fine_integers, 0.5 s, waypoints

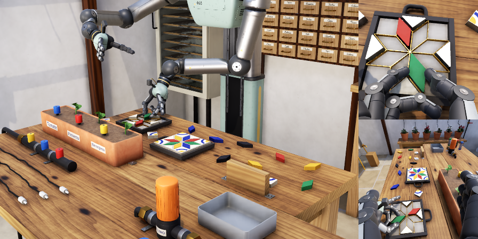R 552 -142 316, 6 95 -31, 100 -4 7, 126, tips 0 -75 145, 23 74 147, 0 74 147, -23 74 147. L 456 -67 38, 64 5 -77, 6 -100 -2, 22, tips 0 19 145, 23 -103 128, 0 -21 147, -23 22 98. Base. Camera 1635 1422 646, -64 -70 -32, -73 68 -2
55229,-14233,31637,-14546,-14652,-11210,12610,0,-7530,14509,2303,7363,14674,0,7363,14674,-2303,7363,14674,45577,-6669,3757,-29192,-818,-10588,2226,0,1887,14456,2303,-10326,12809,0,-2109,14726,-2303,2152,9758,0,0,0

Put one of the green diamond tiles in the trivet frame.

55241,-14232,31631,-14548,-14665,-11215,12610,0,-7528,14510,2303,7360,14675,0,7360,14675,-2303,7360,14675,45546,-6593,3687,-29190,-806,-10592,4310,0,3137,14406,2303,-10311,12856,0,-3009,14726,-2303,2156,9784,-6,14,-2
